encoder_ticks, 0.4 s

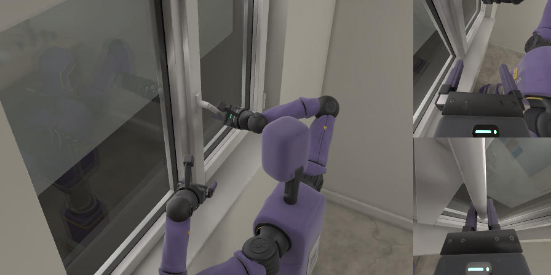R joints 3 132 25 131 -124 56 47, 383 -215 1442, 96 -20 -22, 2 -70 72, 17. L joints 81 61 -20 119 -51 76 -4, 250 108 1453, 22 -90 -38, -97 -23 -2, 68. Torso joints 551. Camera -241 854 2336, 41 -66 -63, -86 -51 -3
2084,3547,2333,3542,641,2686,2584,17,2967,2746,1821,3401,1465,2912,2007,68,551

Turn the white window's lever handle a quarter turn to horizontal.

2118,3561,2309,3506,608,2693,2375,0,2958,2751,1826,3399,1469,2913,2000,68,552
